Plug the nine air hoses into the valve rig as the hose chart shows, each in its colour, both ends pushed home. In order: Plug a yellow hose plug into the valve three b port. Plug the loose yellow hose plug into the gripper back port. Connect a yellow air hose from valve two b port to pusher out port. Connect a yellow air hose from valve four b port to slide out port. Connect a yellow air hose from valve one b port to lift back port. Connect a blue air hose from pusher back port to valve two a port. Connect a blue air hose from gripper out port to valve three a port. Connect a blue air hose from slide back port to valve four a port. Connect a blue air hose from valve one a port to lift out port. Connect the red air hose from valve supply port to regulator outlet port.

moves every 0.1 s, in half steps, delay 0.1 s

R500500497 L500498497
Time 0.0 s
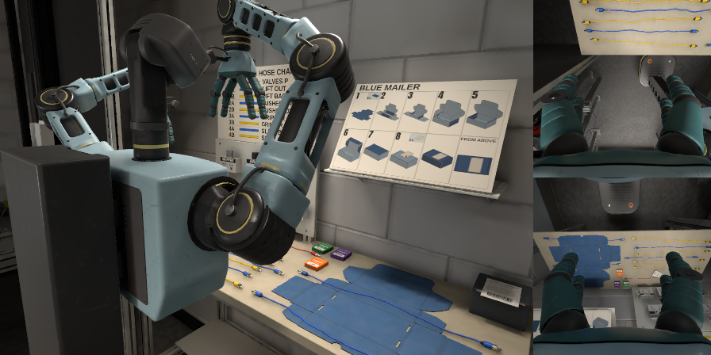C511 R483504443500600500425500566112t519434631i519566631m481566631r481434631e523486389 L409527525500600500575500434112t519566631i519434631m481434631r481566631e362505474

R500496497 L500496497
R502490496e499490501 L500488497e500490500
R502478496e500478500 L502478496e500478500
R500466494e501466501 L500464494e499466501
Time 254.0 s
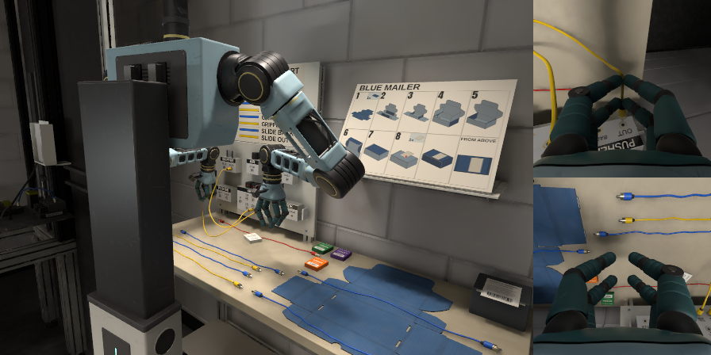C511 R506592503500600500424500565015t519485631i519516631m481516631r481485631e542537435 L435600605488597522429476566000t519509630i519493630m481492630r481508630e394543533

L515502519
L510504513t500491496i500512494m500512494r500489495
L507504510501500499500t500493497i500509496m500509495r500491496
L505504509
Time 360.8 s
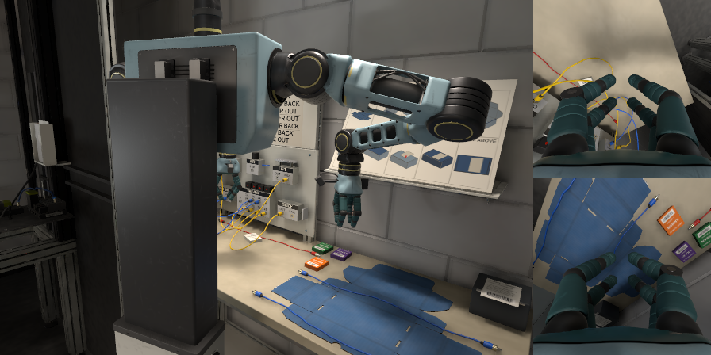C511 R557576467500600500499500600015t519484631i519515631m481516631r481485631e586500400 L467575525494600501403495477015t519516631i519484631m481485631r481515631e400544502

hold
hold
R497498497 L496498498
R494498497
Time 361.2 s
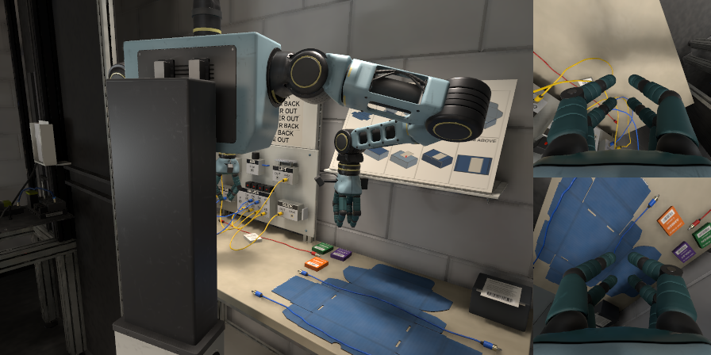C511 R557576467500600500499500600015t519484631i519515631m481516631r481485631e586500400 L467576525495600501403495477015t519516631i519484631m481485631r481515631e400544502

hold
hold
hold
L499500499
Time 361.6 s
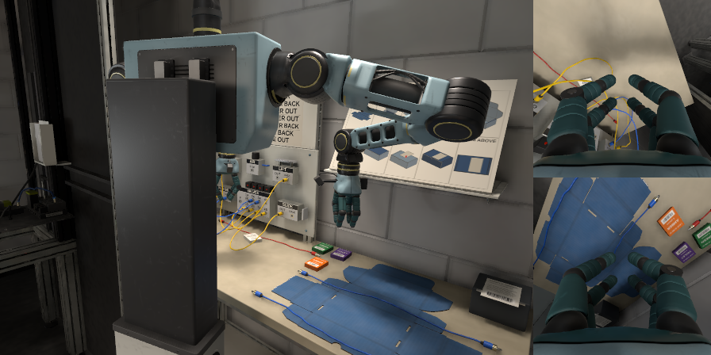C511 R556576467500600500499500600015t519484631i519515631m481516631r481485631e586500400 L467575525495600501403495477015t519516631i519484631m481485631r481515631e400544502

Re494514494
Re485536484
Re470564474
Re453588468
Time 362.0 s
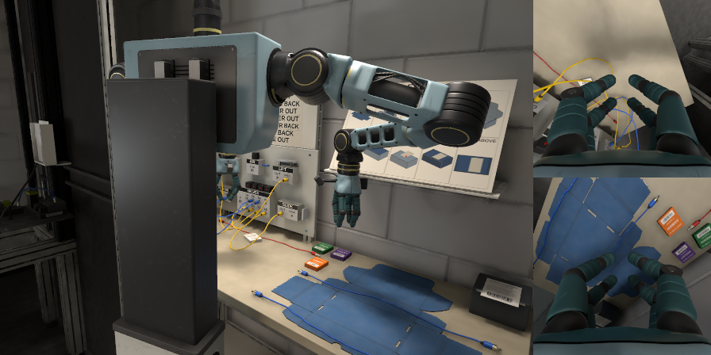C511 R556576467500600500499500600015t519484631i519515631m481516631r481485631e585502399 L467576525495600501403495477015t519516631i519484631m481485631r481515631e400544502

Re437602466
Re423610471
R499500499e411610479
Re404606492
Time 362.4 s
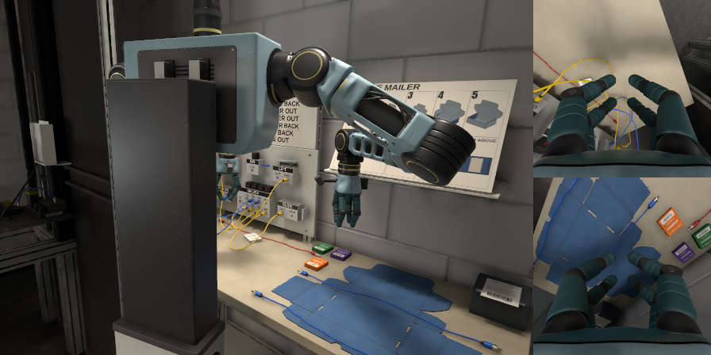C511 R556576467499600500499500600015t519484631i519515631m481516631r481485631e575518393 L467575525495600501403495477015t519516631i519484631m481485631r481515631e400544502

Re398598500
Re395590511
Re396578519
Re426552518
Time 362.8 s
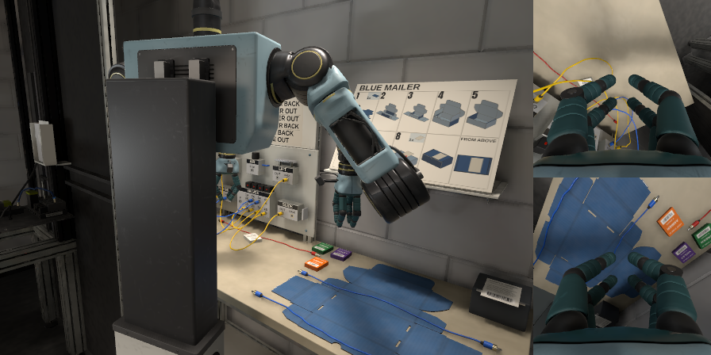C511 R557576467499600500499500600015t519484631i519515631m481516631r481485631e557536392 L467576525495600501403495477015t519516631i519484631m481485631r481515631e400544502

hold
R499498499
hold
hold
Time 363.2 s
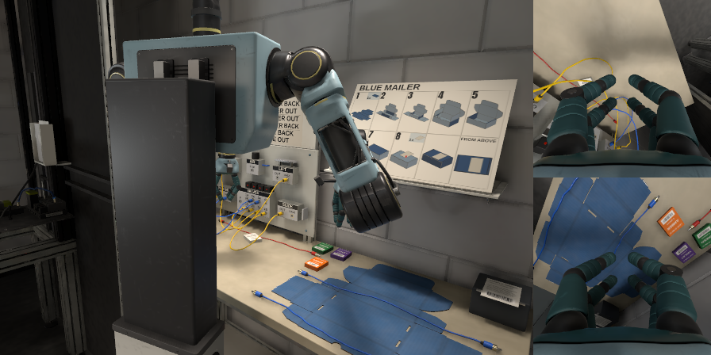C511 R556576467500600500499500600015t519484631i519515631m481516631r481485631e548542394 L467576525495600501403495477015t519516631i519484631m481485631r481515631e400544502

hold
B499498498
B495488491
B488475481
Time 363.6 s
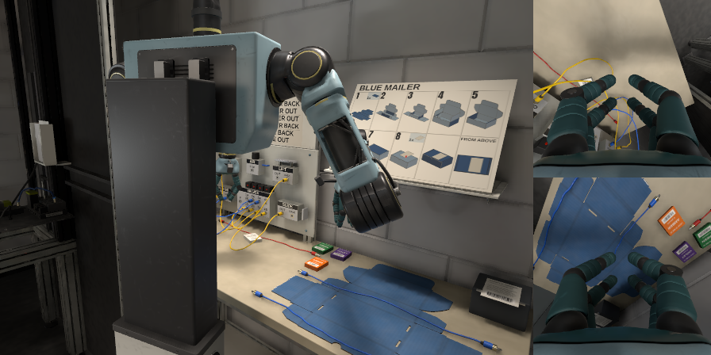C511 R557576466500600500500500600015t519484631i519515631m481516631r481485631e548542393 L467576525495600501403495478015t519516631i519484631m481485631r481515631e400544502

R506502492 B481462471
B477455465
B477453464
B480458467
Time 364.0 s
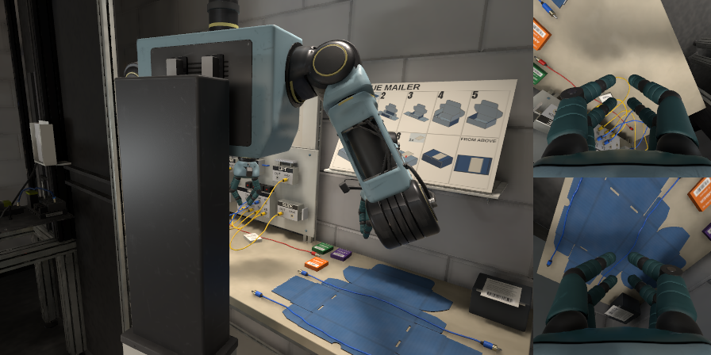C511 R572576443500600500509500600015t519484631i519515631m481516631r481485631e555542374 L488575509495600501401495487015t519516631i519484631m481485631r481515631e417544494

B484468474
B491482485
hold
hold
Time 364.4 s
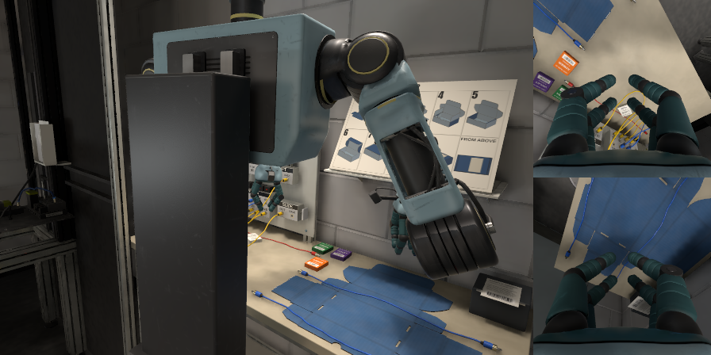C511 R581576425500600501515499599015t519484631i519515631m481516631r481485631e561542356 L502575496495600502400495493015t519516631i519484631m481485631r481515631e431544486

hold
hold
hold
hold
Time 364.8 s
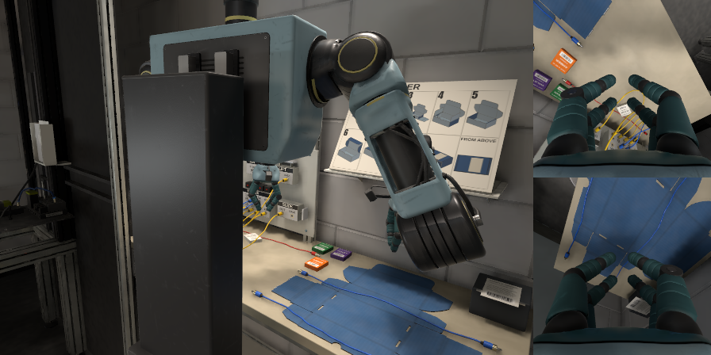C511 R580576427500600500515500599015t519484631i519515631m481516631r481485631e561542356 L500576499495600501400495493015t519516631i519484631m481485631r481515631e431544486

hold
hold
hold
R522518479500516500500e508482473 L525518479499480499500e517500503
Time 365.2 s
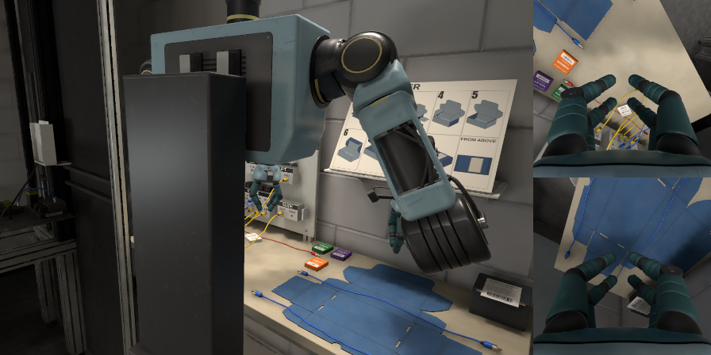C511 R580576426500600500515500599015t519484631i519515631m481516631r481485631e561542355 L501576498495600502400495493015t519516631i519484631m481485631r481515631e432544486

R551540455500532500500e498476460 L554538455500460497500e535502502
R577560433500546500500 L582556433500440497500e560514482
R591570425501554499500 L597566422500430494500
R597580422500556497500 L603574419502424493500
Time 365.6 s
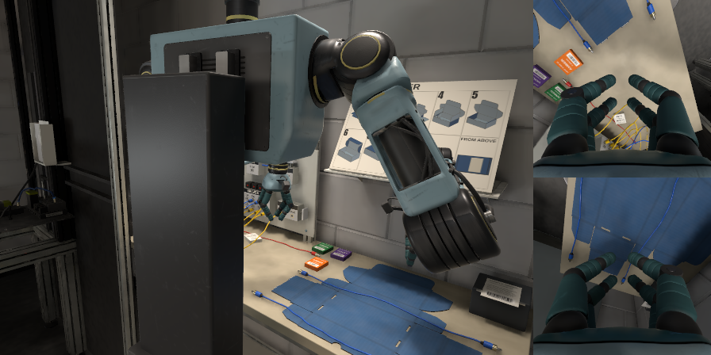C511 R590584419499600500534500594015t519484631i519515631m481516631r481485631e560539350 L511583490496600500405496468015t519516631i519484631m481485631r481515631e437544485

R594588427500556497500 L601580423502424493500
R582606450499544499500 L591596442502436493500
R567622475499532499500 L579612464502450493500
R552630506 L558626492503470494500
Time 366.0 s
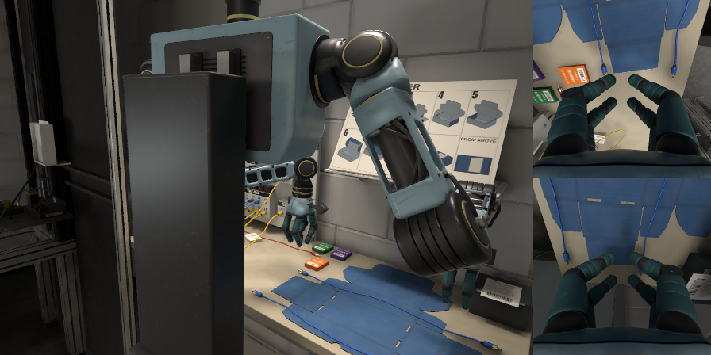C511 R606601408499600500561501579015t519484631i519515631m481516631r481485631e556540350 L529598478498600499427498431015t519516631i519484631m481485631r481515631e452549473

R542624529499508496500 L542626512503484494500
R544588552 L533602532
R547546561 L533570540
R536514546 L523534533
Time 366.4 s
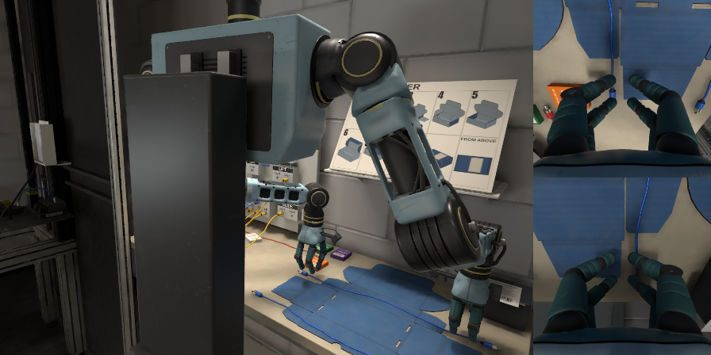C511 R615621413499600499565501576015t519484631i519515631m481516631r481485631e561545361 L537619481499600500435499424015t519516631i519484631m481485631r481515631e463547469

R518502525
L500502503
hold
hold
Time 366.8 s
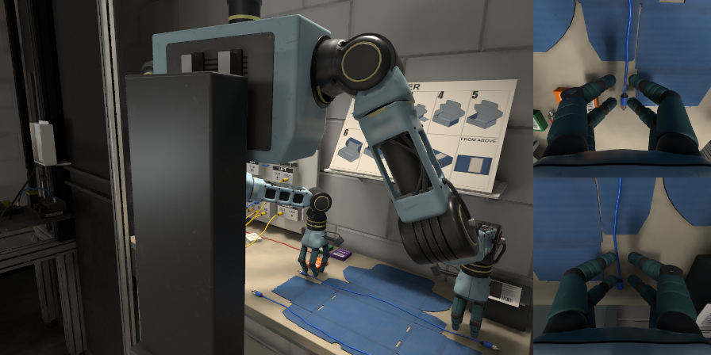C511 R619622418500600499565501576015t519484631i519515631m481516631r481485631e565545367 L540622484500600500435500424015t519516631i519484631m481485631r481515631e467545470

R502510490501498499500 L502510493499502499500
R506520483503496500500 L506522486499504499500e516492502
R506528483 L506528486e518490505
R502526490 L502526490e515492507
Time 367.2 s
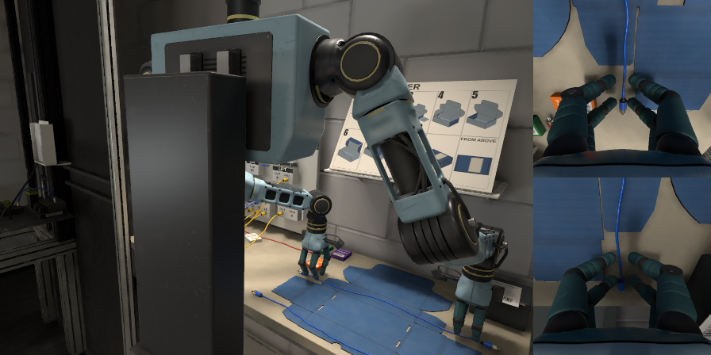C511 R620624416500600500564500577015t519484631i519515631m481516631r481485631e565545367 L541624483500600500434500425015t519516631i519484631m481485631r481515631e468545469

R497516497 L497516497
L494510500500500500500
hold
R499502501
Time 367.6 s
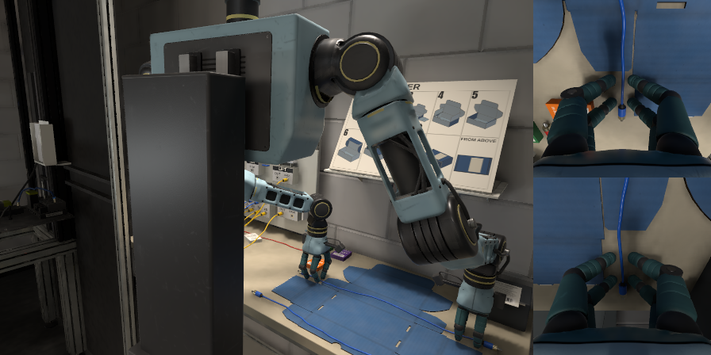C511 R620627415500600501564499577015t519485631i519515631m481516631r481485631e565545368 L541626482501600499433500425014t519514630i519484631m481485631r481515631e470544471

hold
Rm500499500 Lt499502502
hold
hold
Lt500503502
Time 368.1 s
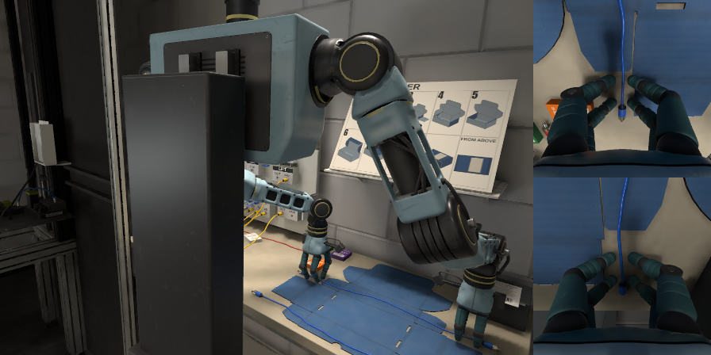C511 R620627415500600501564499577015t519484631i519515631m481516631r481485631e566546368 L541626482501600499433500425014t518514631i519484631m481485631r481515631e470544471

Rt500504500i500497500m500496500r500503500 Lt500499501i500504500m500503500r500497500
R500504500t500506498i500491497m500491497r500508497 Lt500497499i500506498m500506498r500493498
R500506500t500512495i500482492m500482492r500517493 Lt500491496i500514494m500514494r500485494
R500506500t500514493i500478489m500476488r500522489 Lt500486494i500520490m500521490r500478489
Rt500508497i500488495m500486494r500513495 L499508501503498500500
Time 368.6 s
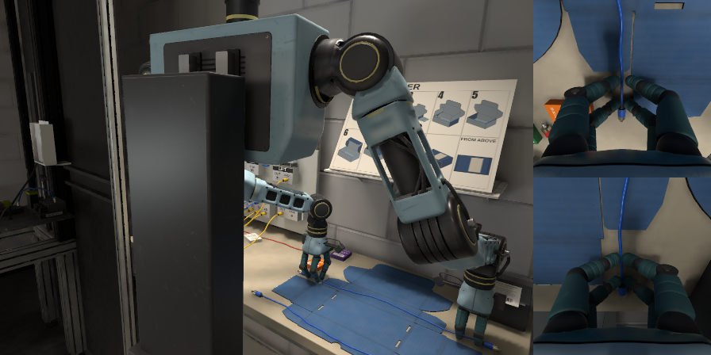C511 R620627415500600501564499577000t519491629i519507628m481508629r481492628e566546368 L541627482501600499433500425000t518509628i519493628m481492629r481507629e470544471

Rt500505498i500491496m500489496r500510496 Lt500494498i500509496m500513494r500488494
Lt500497500i500505499m500508497r500492497
Rt500505498i500492496m500490496r500510496 Lt500496499i500506498m500509496r500491496
Rt500505499i500492497m500491496r500509497 Li500506498m500509497r500492497
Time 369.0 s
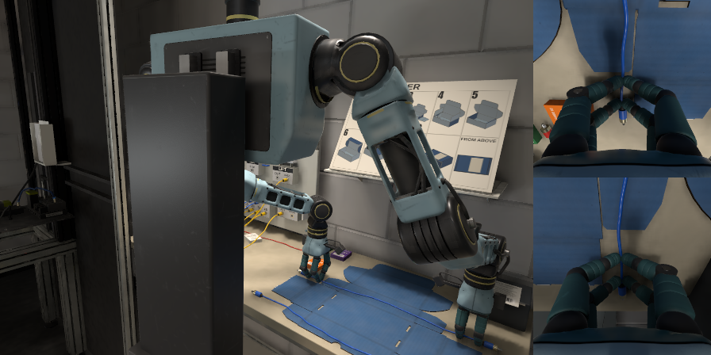C511 R620627415500600500564499577000t519491629i519507628m481508629r481491629e566546368 L541627482501600500434500425000t518507629i519494628m481492629r481507629e471544470

Rt500507498i500490496m500488495r500512495 Lt500494498i500508496m500512495r500489495
Rt500511495i500484491m500482490r500518491 Lt500490495i500515492m500518491r500482491
Rt500512494i500482490m500481489r500519490 Lt500489495i500516492m500519490r500481490
Rr500519490
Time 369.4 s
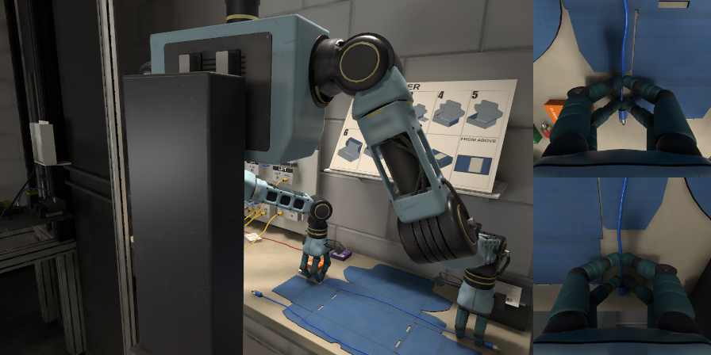C511 R620627415500600501564499577000t519492629i519506629m481508629r481492629e566546368 L541627482501600500434500425000t518507629i519495628m481493629r481507629e471544470

L497500500
R497502500 L497498500i500516491
R497500500 Lm500519490r500481490
R497498500m500481490 L497496500t500492496i500513493m500516492r500484492
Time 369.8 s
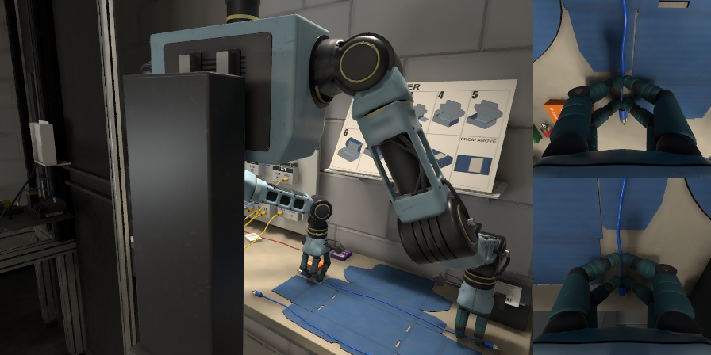C511 R620627416500600500564499577000t519492629i519506629m481508629r481492629e566546368 L541627482500600500434500425000t518507629i519495628m481493629r481507629e470544470

R497496500 L497494500t500496498i500506497m500509496r500491496
R497494500 Lt500497499i500504498m500507497r500493497
R496490498t500509496i500485493m500483492r500516493 L499488499
R489474494t500505499i500492497m500490496r500509497 L497466497
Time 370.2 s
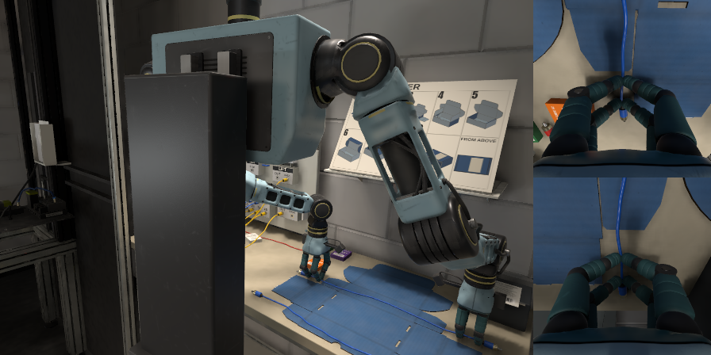C511 R620627416500600501564499577000t519492629i519506629m481508629r481492629e566546368 L541626482500600500434500425000t518507629i519494628m481493629r481507629e470544470

R481456485t500503499i500495498m500492497r500507498 L496442493i500505498m500508497r500492497
R471436472t500504499i500494498 L481434477t500495498i500507497m500510496r500490496
R466428467t500506498i500491496m500489495r500510496 L468442464500502500500t500494498i500509496m500512495r500488495
R474448472t500508497i500488495m500486494r500513494 L471464470t500492497i500512495m500514493r500485493
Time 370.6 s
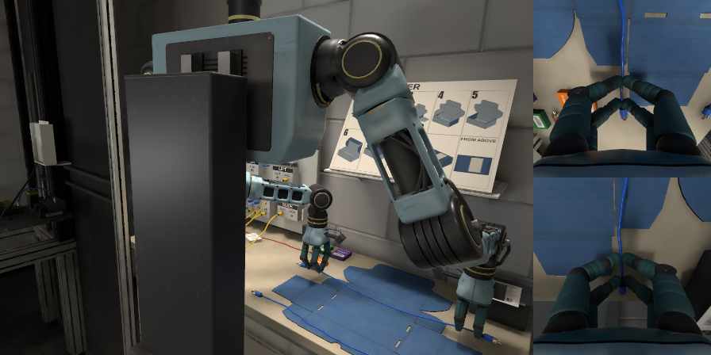C511 R617619413501600501564499577000t519491630i519507629m481509630r481492630e563544362 L540617480501600500434501425000t518507629i519494628m481493630r481507630e465546471

R486474485t500509496i500486493m500484492r500515493 L483482483t500491496i500514493m500517491r500483491
Rt500511495i500483491m500481490r500517491 Lt500489494i500516491m500519489r500481489
Rt500506498i500490496m500488495r500511496 L500500500i500517491m500520489
Rt500505498i500493497m500491496r500508497 Lt500491496i500513493m500516492r500484492
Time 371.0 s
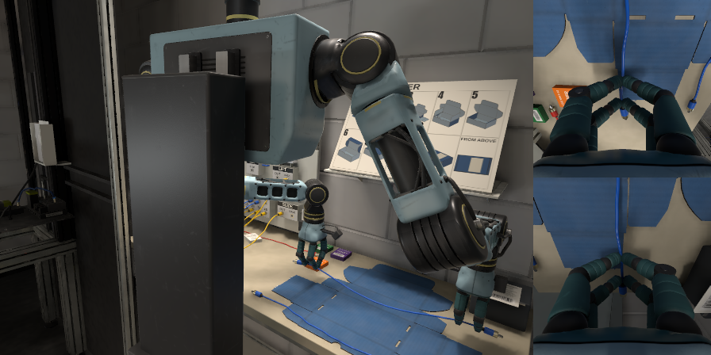C511 R615614410500600501564499577000t519492630i519506630m481508630r481492630e561543357 L537614477501600500433501425000t518506629i519495629m481493630r481507630e461548470

Lt500496499i500506497m500509496r500491496
Ri500492496m500490496 Lt500497499i500505498m500507497r500492497
R494496497 L493498498
Li500506498m500508497
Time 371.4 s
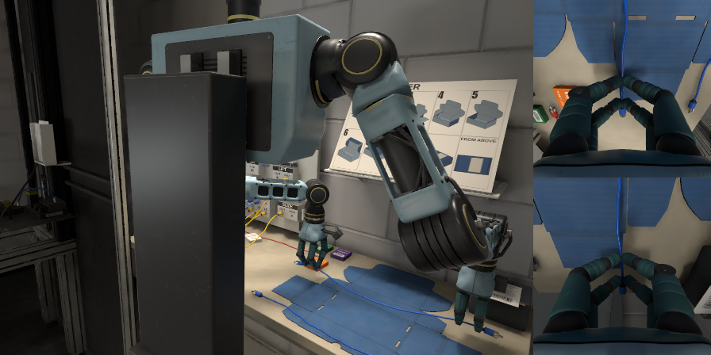C511 R615614410500600501564499577000t519492630i519507630m481509630r481492630e561543357 L537614477501600500433500425000t518507630i519494629m481493630r481507630e461547470

Rr500509496 Lt500496498
hold
R497498500 Lr500491496
hold
hold
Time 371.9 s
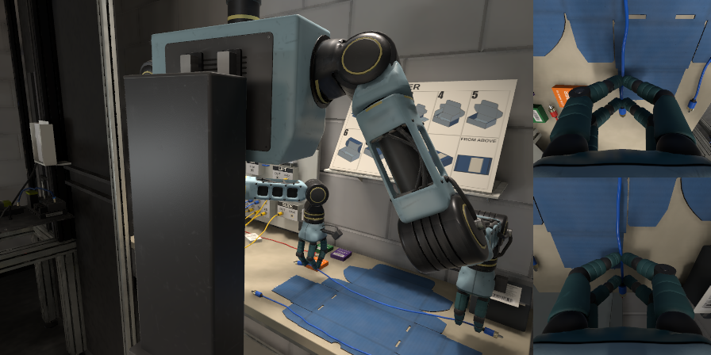C511 R615614410500600501564499577000t519492630i519507630m481509631r481492630e561543357 L537614477501600500433500425000t518507629i519494629m481493630r481507630e461548470

R492474494 L493480493
R483436485 L485450484
R459408498499488499500 L469420479500506500500
R427404519499472499500t500507497i500490495m500487494r500511495 L452404479499520501500t500494498i500509496m500511495r500489495
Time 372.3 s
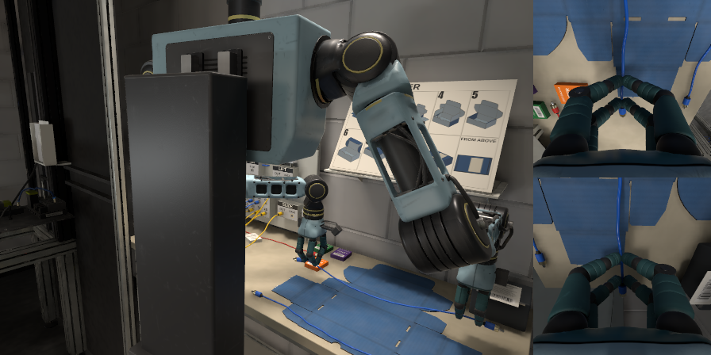C511 R613607409500600501564499577000t519492630i519507630m481509631r481492630e560542355 L536609475501600500433501426000t518507629i519494629m481493630r481507630e459548470

R397422551500454497500t500509496i500487494m500485493r500514493 L432416490500538503500t500492497i500511494m500513493r500486493e445500533
R379448576502442496500t500510495i500485492m500483491r500516492 L419442505500554503500t500491496i500513493m500515492r500484492e434494546
R375468592503434497500t500511495i500483491m500481490r500518491 L410464519500566503500t500498501i500501502m500498501r500502501
R372478597504432499500t500513494i500481490m500479489r500520489e512514527 L407474524500570503500
